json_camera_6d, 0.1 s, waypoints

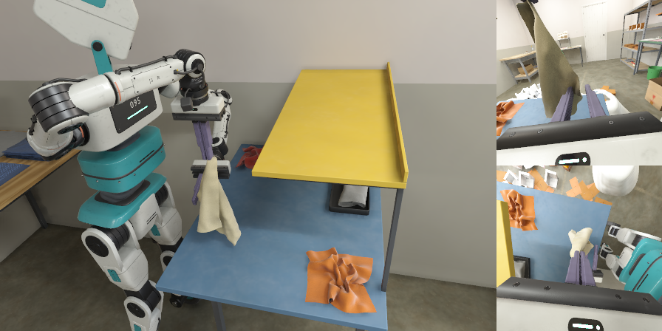R -114 -31 986, 10 81 58, -97 -5 24, 2. L -151 111 1130, -15 69 -71, -98 -2 20, 30. Base. Camera 841, -9 -85 -52
{"right": {"position": [-0.114, -0.031, 0.986], "rotation": [-0.229, 0.585, -0.779, -0.968, -0.054, 0.243], "gripper": 0.002}, "left": {"position": [-0.151, 0.111, 1.130], "rotation": [-0.123, -0.724, -0.679, -0.980, -0.018, 0.196], "gripper": 0.030}, "base": [0.000, 0.000, 0.000]}

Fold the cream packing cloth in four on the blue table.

{"right": {"position": [-0.114, -0.032, 0.986], "rotation": [-0.230, 0.584, -0.778, -0.968, -0.055, 0.244], "gripper": 0.000}, "left": {"position": [-0.151, 0.111, 1.131], "rotation": [-0.121, -0.723, -0.680, -0.982, -0.013, 0.189], "gripper": 0.020}, "base": [0.000, 0.000, 0.000]}
